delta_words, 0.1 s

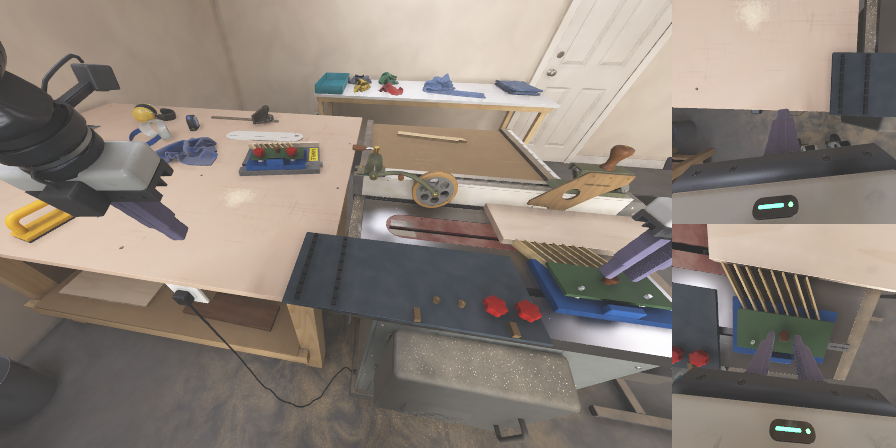R 575 382 258, 0 100 0, 99 0 -16, 34. L -260 262 256, 0 95 31, 100 0 0, 0. Base. Head 0 44. Camera 1375, 0 69 72, 100 0 0

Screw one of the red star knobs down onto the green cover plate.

R left 3 up 6 near 1 ccw 1 open 18 L right 0 open 1 B500500500 E500500
